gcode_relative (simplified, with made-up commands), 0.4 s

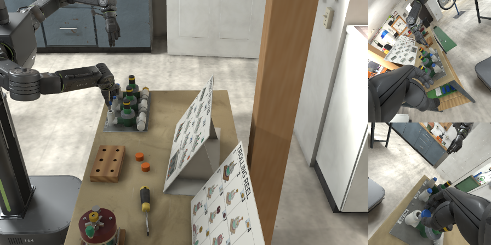R 477 -160 127, -1 -1 -100, 8 100 -1, 15, tips 13 25 105, 21 52 105, 5 54 105, -8 36 47, -18 35 43. L 443 281 202, 1 0 -100, -26 97 0, 31, tips 13 -17 105, 20 -61 105, 6 -61 105, -9 -34 55, -18 -32 50. Base. Camera 745 -1588 995, 3 82 -56, 100 -3 1

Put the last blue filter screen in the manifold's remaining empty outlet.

T1 G91 G1 X0.2 Y3.7 Z-5.8 A0.0 B0.0 C0.0 S0.6
T1 M100 (thumb) -1.0 -4.0 2.0
T1 M100 (index) -0.4 2.4 0.8
T1 M100 (middle) 0.1 1.7 1.1
T1 M100 (ring) 0.5 1.5 -0.7
T2 G91 G1 X-0.1 Y0.0 Z0.0
